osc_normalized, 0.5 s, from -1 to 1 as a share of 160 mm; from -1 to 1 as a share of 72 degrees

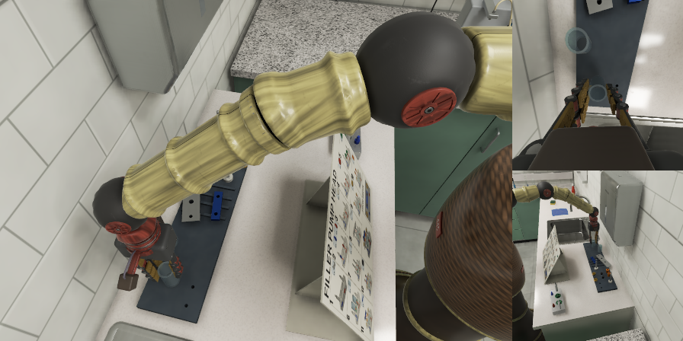R 755 307 74, 0 0 -100, -97 -23 0, 35. Base. Camera 480 479 779, 21 -56 -81, -94 -33 -1

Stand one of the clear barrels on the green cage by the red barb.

[-0.036, -0.073, 0.094, -0.001, 0.001, 0.000, 0.56, 0.000, 0.000, 0.000]
